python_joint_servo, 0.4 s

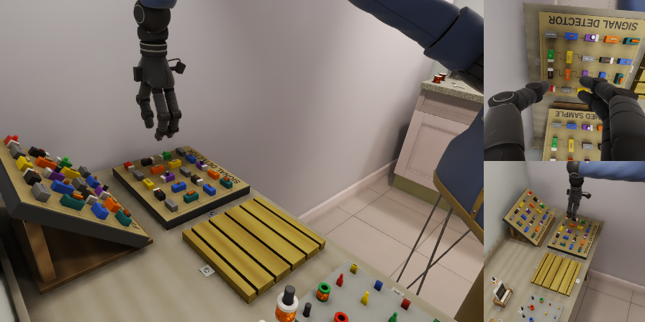R joints 117 15 -122 75 -73 30 10, 926 -87 936, 3 -1 -100, -73 68 -3, 52, tips 0 -38 177, 15 36 178, -15 37 178. Torso joints 525. Base. Camera 666 664 1261, 4 -88 -47, -99 -8 7
arm.servo_j([2.049, 0.257, -2.127, 1.302, -1.278, 0.518, 0.177])
arm.gripper.move(0.052)
arm.move_thumb(0.000, -0.038, 0.177)
arm.move_index(0.015, 0.036, 0.178)
arm.move_middle(-0.015, 0.037, 0.178)
torso.move(0.525)
base.move(0.000, 0.000, 0.000)

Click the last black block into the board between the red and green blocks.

arm.servo_j([2.113, 0.244, -2.162, 1.356, -1.249, 0.575, 0.231])
arm.gripper.move(0.055)
arm.move_thumb(0.000, -0.039, 0.177)
arm.move_index(0.015, 0.038, 0.178)
arm.move_middle(-0.015, 0.038, 0.178)
